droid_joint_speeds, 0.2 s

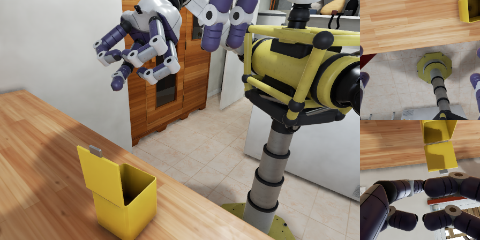R joints 125 5 -101 88 91 -44 -33, 749 280 1205, 52 57 -64, -65 75 14, 0, tips 0 0 234, 29 18 173, -29 18 174, -29 -18 174. L joints -8 136 29 89 -43 103 -42, 538 563 1324, 0 0 -100, 47 -88 0, 202, tips 29 117 235, 29 -117 234, -29 -117 234, -29 117 234. Torso joints 538. Camera 745 774 1355, -25 -86 -45, -97 26 4

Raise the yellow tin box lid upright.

done
